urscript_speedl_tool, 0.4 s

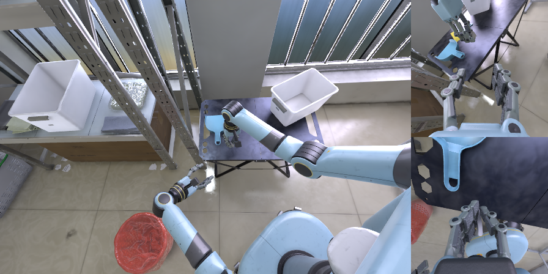R 44 853 418, -1 99 -10, 97 4 25, 1. L -77 792 257, 58 49 64, 52 38 -76, 52. Camera 1287, -8 88 47, 100 9 0

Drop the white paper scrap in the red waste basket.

speedl(in_tool([-0.030, -0.078, 0.000, 0.17, -0.24, 1.10]), a=5) # right
rq_move(254) # right
speedl(in_tool([0.013, -0.030, 0.114, 0.33, 0.27, -0.67]), a=5) # left
rq_move(128) # left
